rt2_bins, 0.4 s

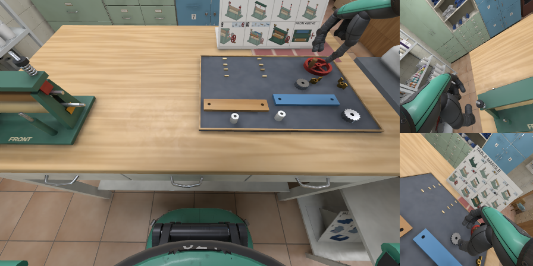R 561 -331 150, 1 0 -100, 98 21 2, 33, tips 15 23 124, 23 71 125, 6 71 125, -10 40 66, -21 39 60. L 433 629 252, 5 1 -100, -97 -24 -5, 18, tips 17 -24 107, 17 -70 107, 6 -43 74, -10 -40 66, -21 -39 60. Base. Head 0 46. Camera 179 0 380, 50 0 -86, 0 -100 0

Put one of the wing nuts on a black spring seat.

0 154 83 93 126 127 130 181 128 132 128 128 127 128 128 127 128 128 128 128 128 128 128 128 128 128 128 128 128 207 128 128 128 128 128 128 128 128 128 128 128 128 128 128 128 128 128 128 128 128
